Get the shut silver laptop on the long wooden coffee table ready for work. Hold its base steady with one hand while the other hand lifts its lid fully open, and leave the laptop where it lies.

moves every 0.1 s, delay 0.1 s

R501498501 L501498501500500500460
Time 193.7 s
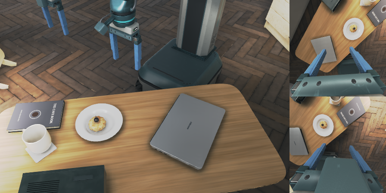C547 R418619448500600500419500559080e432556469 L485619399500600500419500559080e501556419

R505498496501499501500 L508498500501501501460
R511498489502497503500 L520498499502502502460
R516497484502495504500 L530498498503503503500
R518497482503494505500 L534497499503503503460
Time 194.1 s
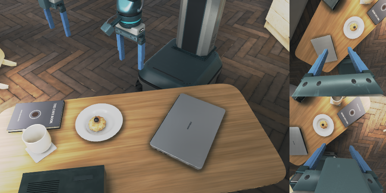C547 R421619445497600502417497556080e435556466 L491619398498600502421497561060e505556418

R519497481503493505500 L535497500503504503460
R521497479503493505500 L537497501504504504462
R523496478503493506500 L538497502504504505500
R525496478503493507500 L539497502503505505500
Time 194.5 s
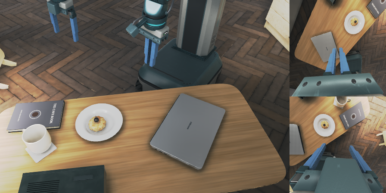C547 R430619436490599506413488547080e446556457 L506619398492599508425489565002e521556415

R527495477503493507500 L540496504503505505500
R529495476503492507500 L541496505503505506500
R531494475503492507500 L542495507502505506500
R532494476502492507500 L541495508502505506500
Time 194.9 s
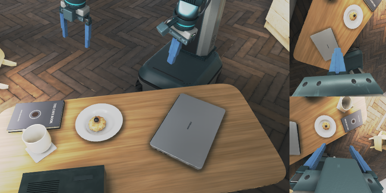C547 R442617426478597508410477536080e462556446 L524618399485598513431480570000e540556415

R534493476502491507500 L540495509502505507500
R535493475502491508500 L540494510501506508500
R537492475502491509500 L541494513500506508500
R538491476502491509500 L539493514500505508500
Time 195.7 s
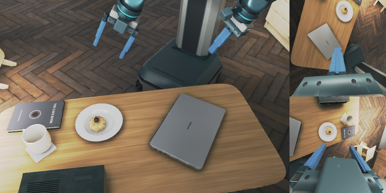C547 R474612404454588505412453510080e503556427 L557614409464592517450466579000e581556423

R547488479500491509500 L534491519496505509500
R547487480500491509500 L532491520496505509500
R548487481500491509500 L530491520495505509500
R549487482499491509500 L528490520494505509500
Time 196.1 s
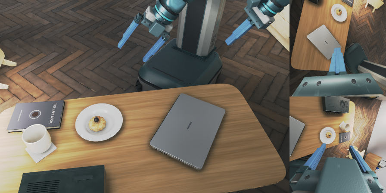C547 R494607395442581498419442498080e526556422 L572611417453587515461464585000e599556432

R550486484499491508500 L527490521494504509500
R551486486499491508500 L525490521494504508500
R551486487499491508500 L523490520493504508500
R552485488498491508500 L522489520492504508500
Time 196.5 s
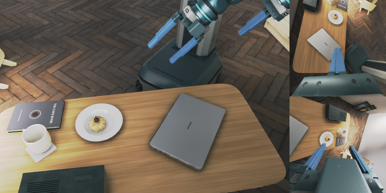C547 R516602388433573489428432488080e550556420 L583607425442581510471468590000e613556443

R551485490498491508500 L520489521492504508500
R550485492498491508500 L518490520492503507500
R549486494498492507500 L517490519491503506500
R549486495498492507500 L516490519491503506500
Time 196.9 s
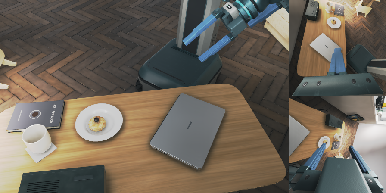C547 R538597384427564478438423481080e574556421 L592603433434575504479477595000e625556454

R547486496498493507500 L514490519491503506500
R545486498497493506500 L512490518491502505500
R544487499497493506500 L511490517492502505500
R542487500497494506500 L510490516492502504500
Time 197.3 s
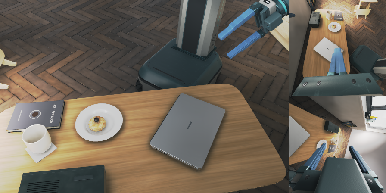C547 R561591382424555466449417478080e598556426 L599599442427568496485490598000e634556468

R539488501498494505500 L509491514492502504500
R537489502498494505500 L507491514492501503500
R526491502498496503500 L505494510494501502500
R511495501 L502496505
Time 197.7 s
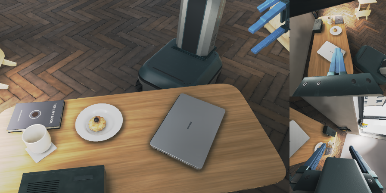C547 R575587382423550459456413476080e610556429 L602597447424564490486499599000e637556474

hold
R499498501500500500500
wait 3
L499498502
R499497502
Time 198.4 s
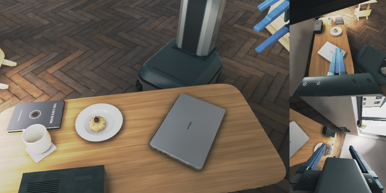C547 R577587382423549459457413477080e612556430 L602596447424564490487500599000e637556476

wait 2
R500498501500500500500
hold
R500500501 L500500501
R499503501e500505500 L500503501e501505499
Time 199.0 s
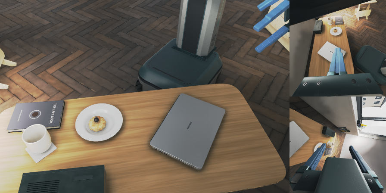C547 R577587383423549459457413477080e612556431 L602596447424564490487500599000e637556476

R499507501e500509500 L499507501e501509499
R499510501e500512500 L499510501e501512499
R500513501e501516500 L500513501e501516499
R500516501e501518500 L500516501e501518499
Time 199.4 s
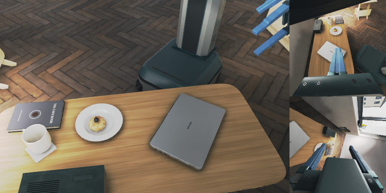C547 R576590383423549459457413477080e612559431 L602600447424564490487500599000e637559476

R500520501e500520499 L500520501e500520499
R500523501e500522499 L499523500e499522499
R499525500e499522499 L499525500e499522499
R499526500e498522499 L500526501e498522500
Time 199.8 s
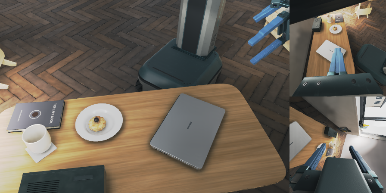C547 R577599383423549459457413477080e612568431 L602609447424564490487500599000e637568476

R499525501e499522499 L500525501e499522500
R500524501e500522500 L499524501e500522500
R500522501e501522500 L499523501e500522500
R500523501e500522500 L500524501e500522500
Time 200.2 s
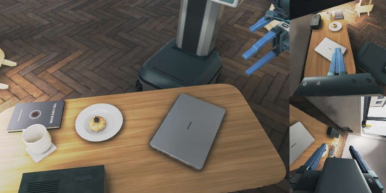C547 R576610383424550459456414476080e612578430 L602619447425565490487500599000e637578476

R500523501e500522500 L500523501e501522499
R500523501e500522500 L500523501e501522500
R500522501e500522500 L500523501e500522499
R500523501e500522500 L499523501e500522499
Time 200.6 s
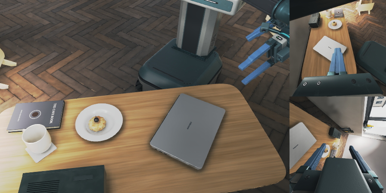C547 R576620383424550459456413476080e612588430 L602629447425565490487500599000e637588476

R499523501e500522500 L499523500e500522499
R499523501e499522500 L500523500e500522499
R500523501e500522500 L500524501500500502500e500522500
R500524501e500522500 L500524501e500522500
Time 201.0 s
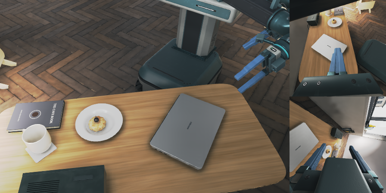C547 R576630383424550459456413476080e612598430 L602639447425565490487500599000e637598476

R500522501e500522500 L500523501e500522500
R499522500e500522500 L500523501e500522500
R500523501e500522500 L499524501e500522500
R500524501e500522500 L499524501e499522500
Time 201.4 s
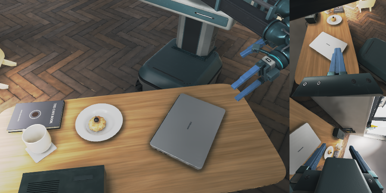C547 R576640383424550459456413476080e612608430 L602649447425565490487500599000e637608476

R500524501e500522500 L500524501e500522500
R500523500e500522500 L500524500e500522500
R499523500e500522500 L500524500e500522500
R499523501e500522500 L500523501e500522500
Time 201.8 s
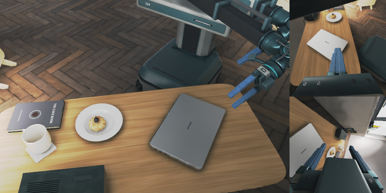C547 R577650383424550459456413476080e612618430 L602659447425565490487500599000e637618476

R500522501e500522500 L500523501e500522501
R500523501e500522500 L499524501e499522500
R500523501e500522500 L499523500e500522500
R499523501e500522500 L500523500e500522500
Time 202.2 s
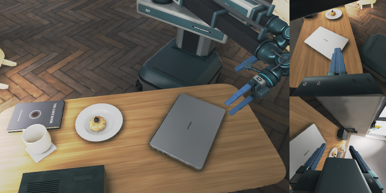C547 R577660383424550459456413476080e612628430 L602669447425565490487500599000e637628476

R500524501e500522500 L500524501e500522500
R500523500e500522500 L500523501e500522501
R500522500e500522500 L500523501e500522500
R500522501e500522500 L500523500e500522500
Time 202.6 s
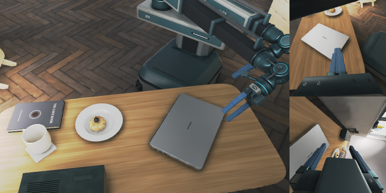C547 R576670383424550459456413476080e612638430 L602679447425565490487500599000e637638476

R500523501e500522500 L500524501e499522500
R500523501e500522500 L500523501e500522500
R499520501e500522500 L500521501e501522500
R499516501e501521501 L499517500e502521500
